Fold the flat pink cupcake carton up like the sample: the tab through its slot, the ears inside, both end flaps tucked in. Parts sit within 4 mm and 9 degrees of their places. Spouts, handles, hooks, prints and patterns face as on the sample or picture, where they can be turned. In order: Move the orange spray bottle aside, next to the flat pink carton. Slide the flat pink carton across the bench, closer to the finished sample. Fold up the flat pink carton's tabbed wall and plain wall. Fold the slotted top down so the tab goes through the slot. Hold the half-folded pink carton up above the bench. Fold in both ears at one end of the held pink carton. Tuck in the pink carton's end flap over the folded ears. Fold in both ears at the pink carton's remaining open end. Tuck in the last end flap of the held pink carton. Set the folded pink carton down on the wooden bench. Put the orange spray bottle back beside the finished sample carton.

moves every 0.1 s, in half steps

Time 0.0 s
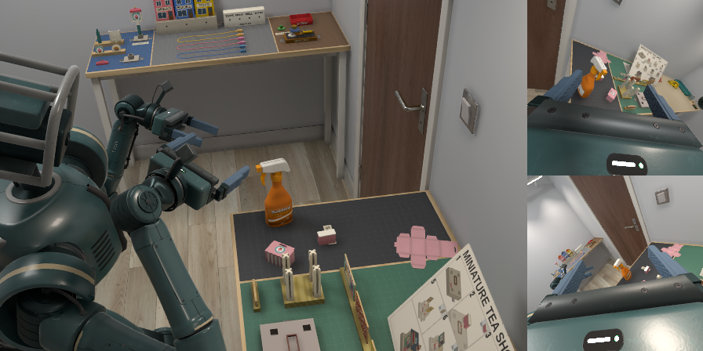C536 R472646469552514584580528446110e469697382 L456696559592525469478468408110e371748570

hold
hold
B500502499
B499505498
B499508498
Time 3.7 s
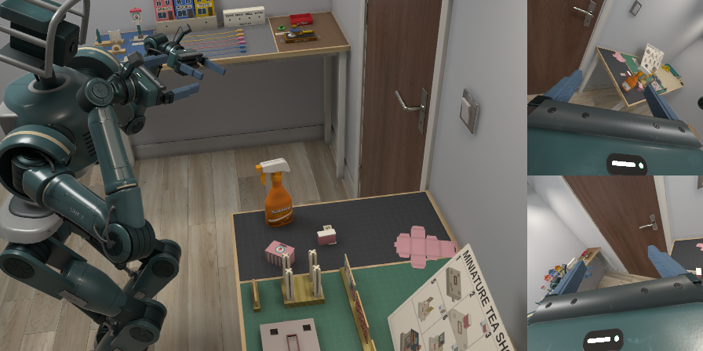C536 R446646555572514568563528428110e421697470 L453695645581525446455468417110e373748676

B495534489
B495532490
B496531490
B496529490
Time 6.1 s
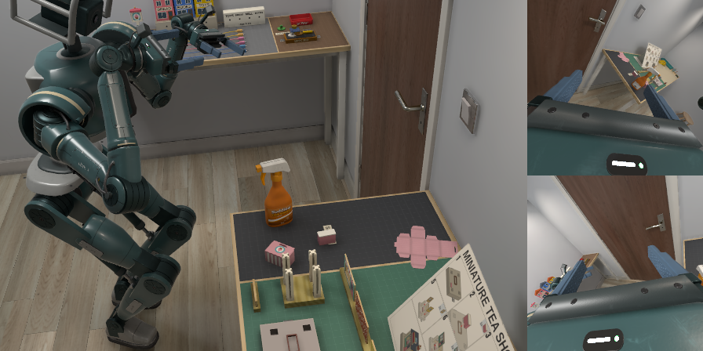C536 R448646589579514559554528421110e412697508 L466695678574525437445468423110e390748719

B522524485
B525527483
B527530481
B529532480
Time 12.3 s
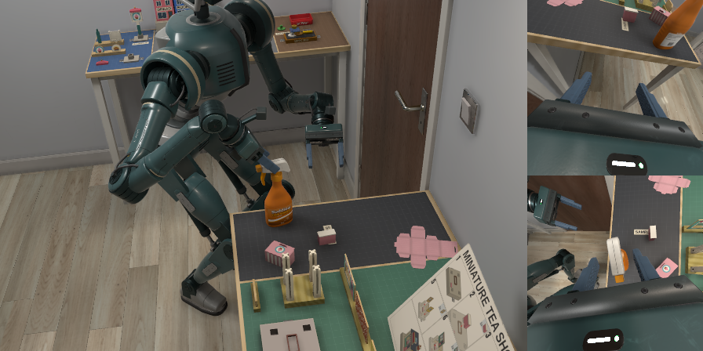C536 R494715555558579522535500406061e403718546 L531756605499550413400500501080e502758715

R524532509
R516522506498500499496
R509510502498502499496
R502504501500500500496
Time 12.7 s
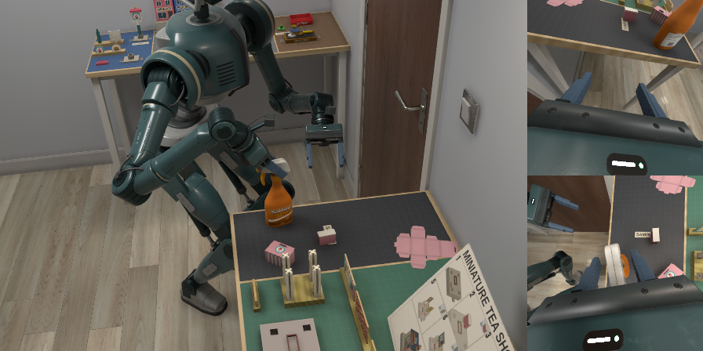C536 R498720556558579521534500406053e404720546 L531756605499550413400500501080e502758715

R500500500500500500496
R498500499500500500496
R498500499500500500496
R500500500500500500496
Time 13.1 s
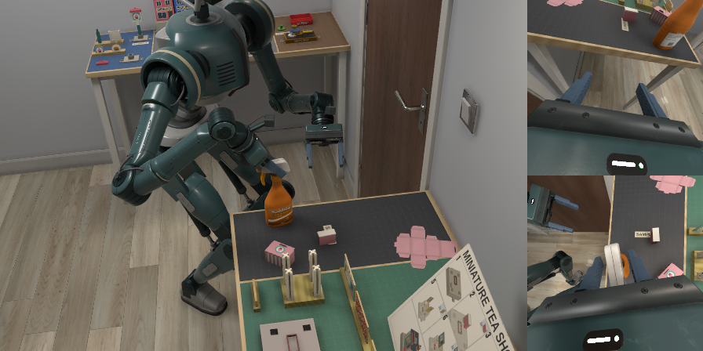C536 R498720556558579521534500406045e404720547 L531756605499550413400500501080e502758715

R500500500500500500496
R500500500500500500496
R500500500500500500496
R500500500500500500496
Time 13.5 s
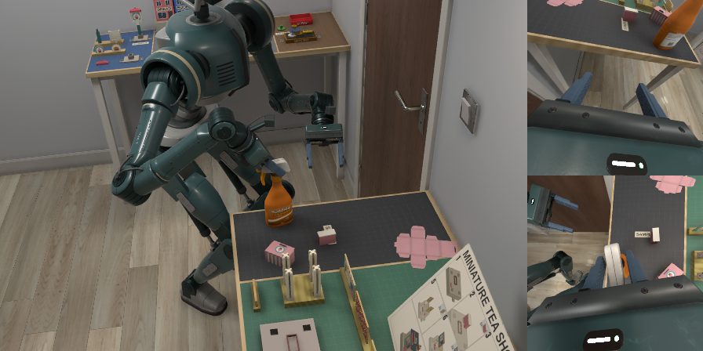C536 R498720556558579521534500406037e404720547 L531756605499550413400500501080e502758715

R500500500500500500496
R500500500500500500496
R500500500500500500496
R500500500500500500496
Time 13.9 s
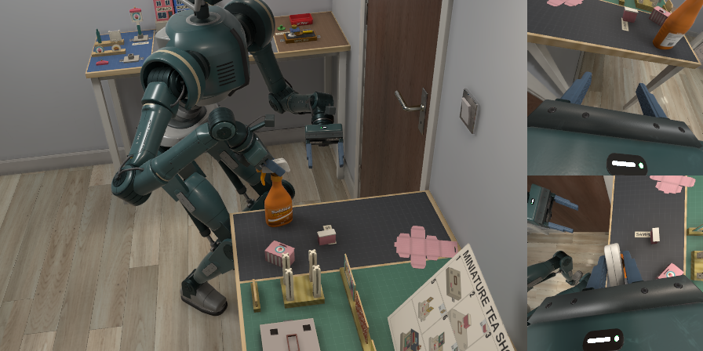C536 R498720556558579521534500406029e404720547 L531756605499550413400500501080e502758715

R500500500500500500496
R500500500500500500496
R500500500500500500496
R500500500500500500496
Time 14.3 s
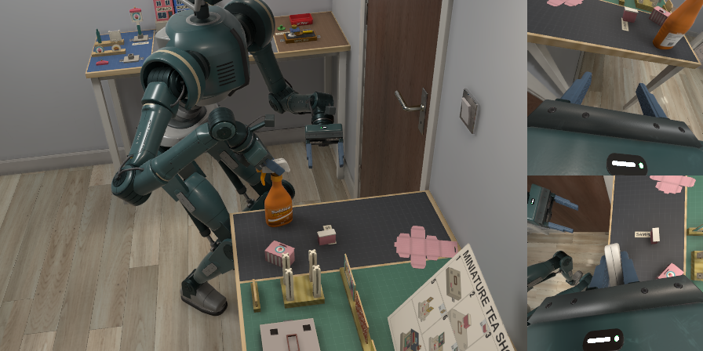C536 R498720556558579521534500406021e404720547 L531756605499550413400500501080e502758715

R500500500500500500496
R500498500
R500492500
R500484500
R500476500
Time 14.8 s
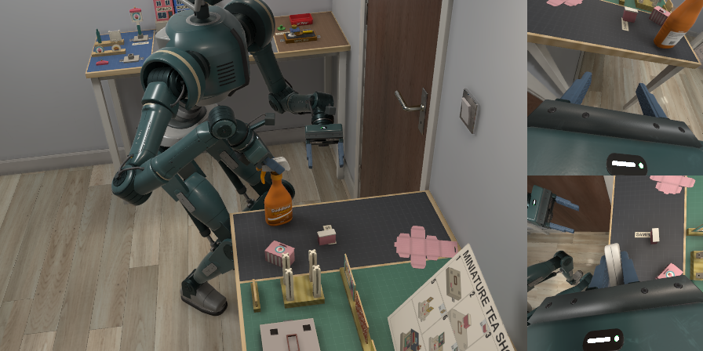C536 R498718556558579521534500406022e405719546 L531756605499550413400500501080e502758715

R500476500
R498476499
R498482499
R500490500
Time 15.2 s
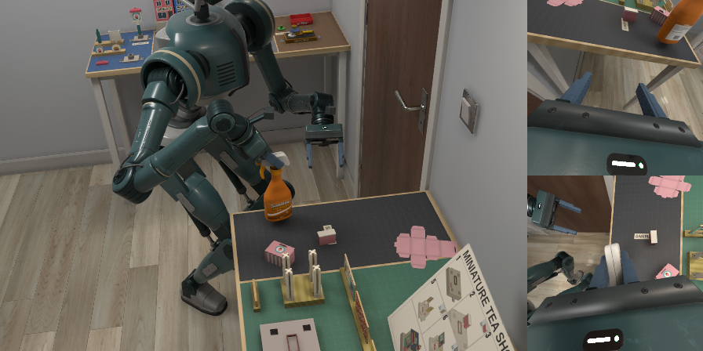C536 R498715556558579521534500406022e406717544 L531756605499550413400500501080e502758715

hold
hold
hold
R519496503
R542494506
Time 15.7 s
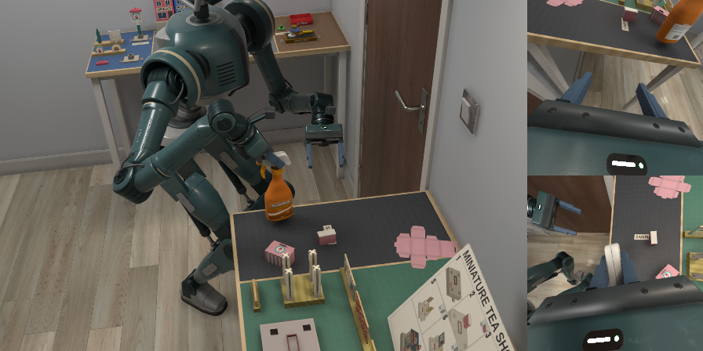C536 R500715556558579521534500406022e407716544 L531756605499550413400500501080e502758715

R565492510e567504488
R581492513e590516495
R589492515
R589492515
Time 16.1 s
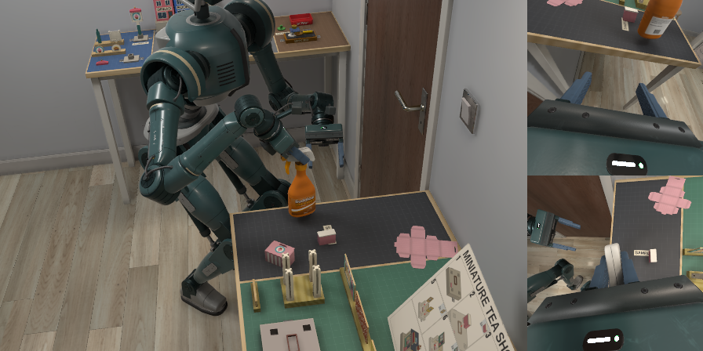C536 R517714559558579521535500406022e426717542 L531756605499550413400500501080e502758715

R591494513
R589494512
R589494512
R588496514501502498500
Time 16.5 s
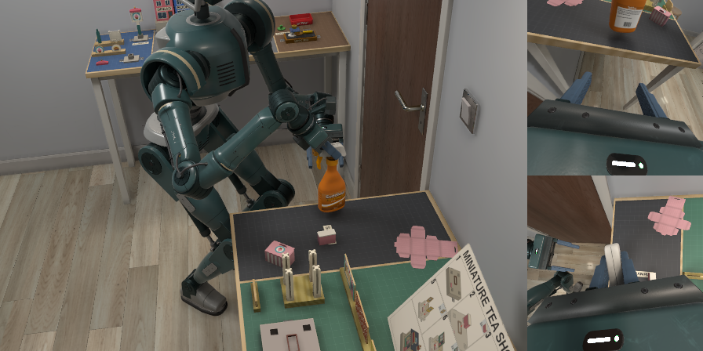C536 R537713561557579521535500406022e446716545 L531756605499550413400500501080e502758715

R592496515
R593496513501504498500
R596496513501506498500
R598498514501506498500
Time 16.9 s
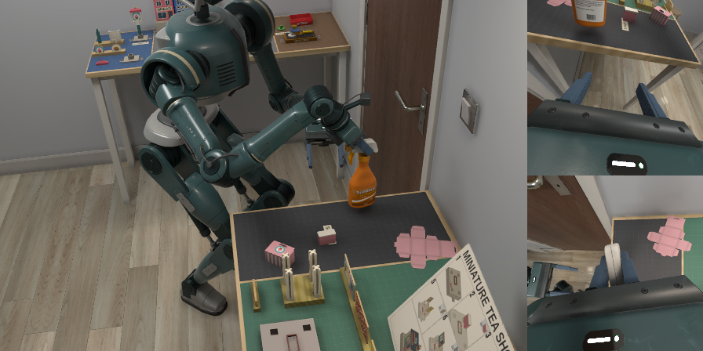C536 R558713564558579520532500405022e463712551 L531756605499550413400500501080e502758715

R595500514500506497500
R591502513500506497500e571474546
R585502511501506498500
R576504512
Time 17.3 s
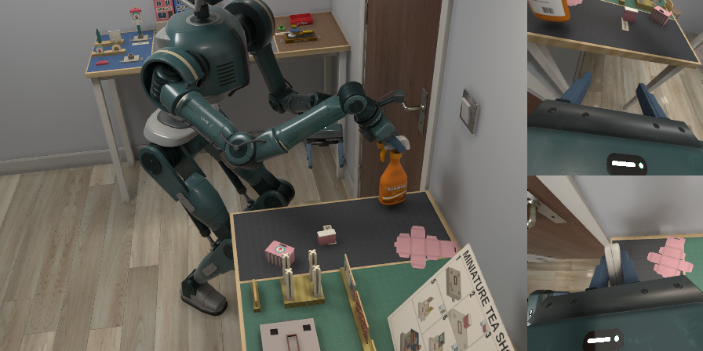C536 R578715567559579517528500404022e478706561 L531756605499550413400500501080e502758715

R556512508
R536522504500502500500
R517518501
R504508501
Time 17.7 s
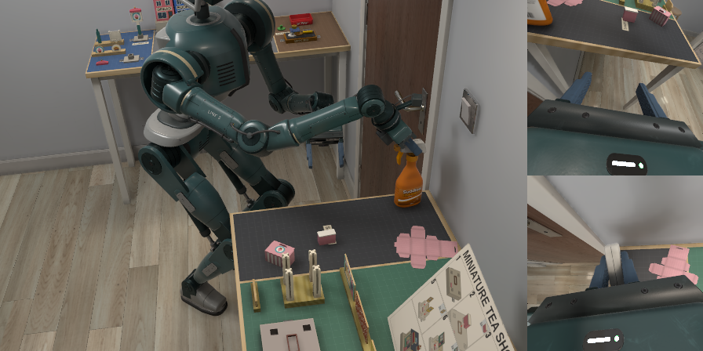C536 R587719568559579517527500404022e484703566 L531756605499550413400500501080e502758715

R497504500
R497504500
hold
hold
